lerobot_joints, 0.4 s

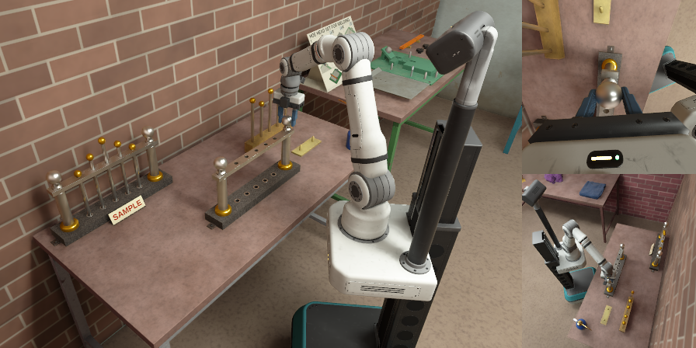R joints 58 20 102 2 58 -125, 333 -428 1035, 2 1 -100, -91 40 -1, 45. Torso joints 492. Base. Camera 307 1081 1864, 7 -81 -58, -100 -9 1
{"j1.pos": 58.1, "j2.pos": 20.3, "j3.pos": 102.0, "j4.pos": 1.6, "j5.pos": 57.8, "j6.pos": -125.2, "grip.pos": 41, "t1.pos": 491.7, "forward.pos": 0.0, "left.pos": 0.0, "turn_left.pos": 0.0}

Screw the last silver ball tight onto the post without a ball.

{"j1.pos": 58.1, "j2.pos": 20.4, "j3.pos": 101.9, "j4.pos": 1.0, "j5.pos": 57.8, "j6.pos": -74.0, "grip.pos": 35, "t1.pos": 491.7, "forward.pos": 0.2, "left.pos": 0.0, "turn_left.pos": 0.0}
